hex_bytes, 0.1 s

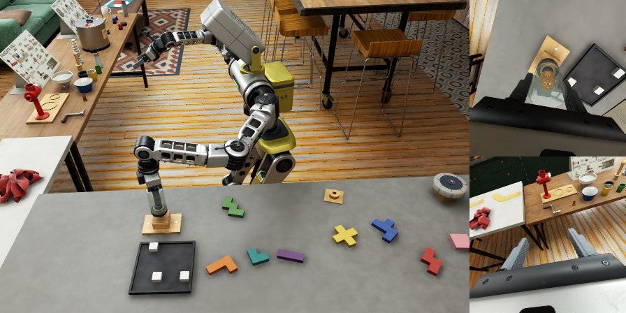R -521 829 1781, -84 55 3, 4 0 100, 79. L -304 927 925, 0 100 0, 35 0 -94, 59. Base. Camera 1088, -2 64 77, 100 3 0

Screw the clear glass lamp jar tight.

80080080080080080047E7FB7FF8007FC8007F6596800800800
